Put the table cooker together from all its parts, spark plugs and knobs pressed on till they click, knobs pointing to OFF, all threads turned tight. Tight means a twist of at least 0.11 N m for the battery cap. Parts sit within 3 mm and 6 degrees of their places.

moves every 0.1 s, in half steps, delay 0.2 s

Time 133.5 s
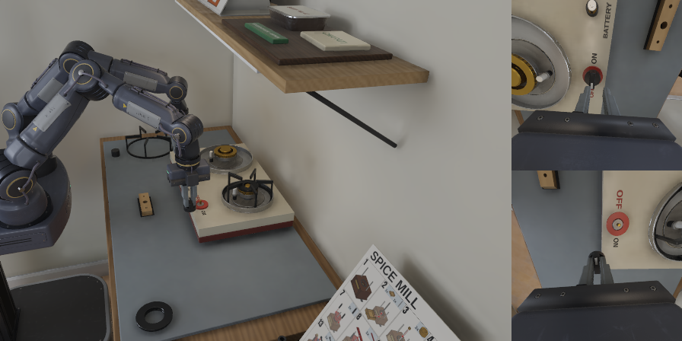C530 R461674504500600500592500539011e391594533 L440674585500600501406500467027e366593577

R517506556500506500500 L403510556
R511512540500504500500 L403516556
R506516522 L403518556
R502512510502502498500 L403518556
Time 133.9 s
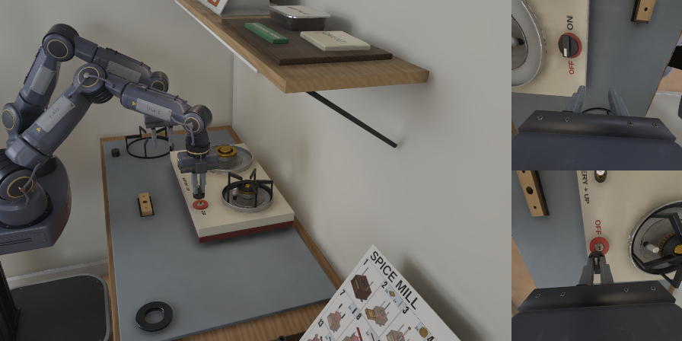C530 R466673518500600499594501534011e391599538 L422674596500600501406500467043e354582582

L403518556
R498500500 L405518554500502500500
R498500500 L407518555
L405520556
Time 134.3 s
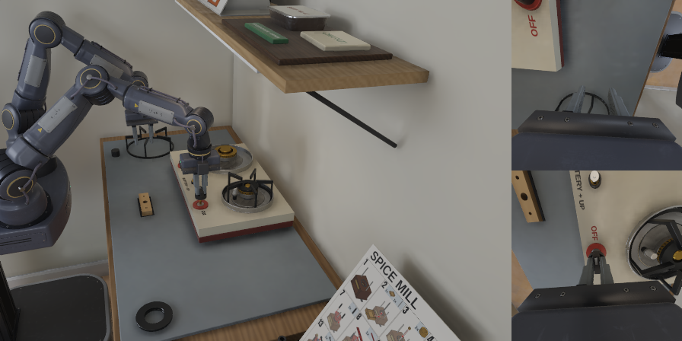C530 R466676520500600500595500532011e392600539 L402679608500600501406500467043e342574590

L405524554500500502500
L409526553
L419530547
L435532537500500500500
